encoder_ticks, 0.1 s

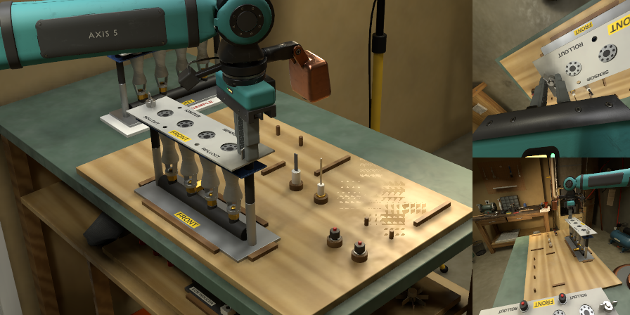R joints 16 3 86 0 90 -16, 669 -174 1052, 1 0 -100, 0 100 0, 16. Camera 218 -1101 1608, 37 79 -48, 89 -44 -5
2231,2086,3031,2050,3070,1868,16

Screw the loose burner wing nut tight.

2229,2086,3031,2046,3068,2237,0
